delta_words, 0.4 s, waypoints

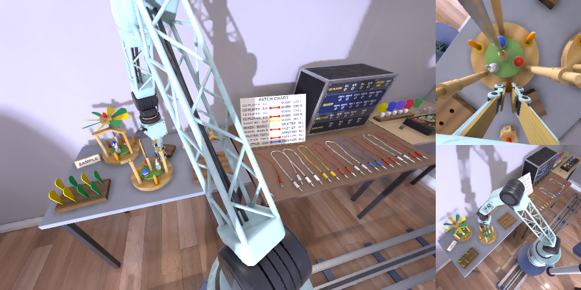R -314 653 686, 0 100 0, -73 0 69, 12. Base. Camera 721, 0 64 77, 100 0 0

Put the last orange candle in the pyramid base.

R tipaway 0 open 30 B500500500
